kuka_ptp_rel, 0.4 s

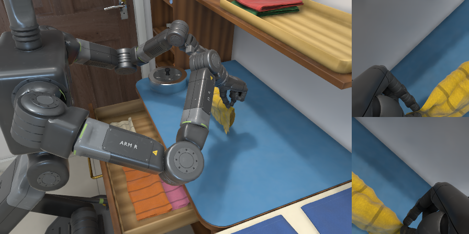R joints 68 21 -51 96 33 -89 44, 592 -73 919, 7 1 -100, 99 14 7, 0, tips 15 37 124, 17 51 124, 7 45 63, -11 43 56, -22 42 51. L joints 60 23 -38 97 30 -91 33, 597 126 918, 7 -1 -100, -99 13 -7, 0, tips 15 -31 125, 19 -44 123, 7 -45 63, -11 -43 56, -22 -42 51. Torso joints 234. Base. Camera 183 -765 1470, 23 76 -61, 95 -31 -3

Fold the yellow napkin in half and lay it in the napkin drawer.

R: PTP_REL {A1 -0.07, A2 0.24, A3 0.08, A4 0.73, A5 -0.01, A6 -0.33, A7 0.24}
L: PTP_REL {A1 -0.05, A2 0.09, A3 0.01, A4 0.67, A5 -0.07, A6 -0.39, A7 0.26}
SET_base({forward -7.7, left -3.9, turn_left 0.01})
